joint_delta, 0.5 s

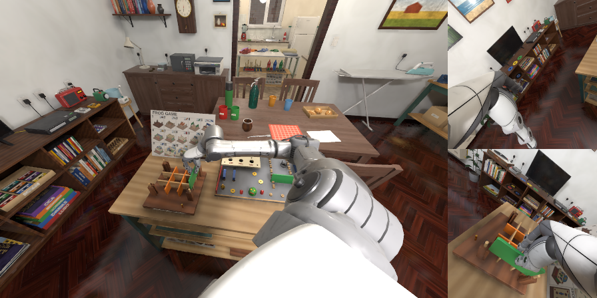R joints 24 61 -37 122 56 -58 15, 563 -260 147, -3 2 -100, 77 64 -1, 1, tips 17 41 135, 26 59 136, 7 59 135, -11 40 67. L joints 119 129 -87 132 -86 84 -137, 353 419 492, -1 0 -100, -97 -26 1, 104, tips 9 10 133, 25 -112 135, 6 -113 135, -11 -113 131. Torso joints 793. Base. Head -42 42. Camera 115 -55 718, 55 -50 -67, -67 -74 0

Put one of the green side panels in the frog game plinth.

R492487487503450495509499t502517495i498491497m499493497r500500500 L500499500500500500500500 B500500500
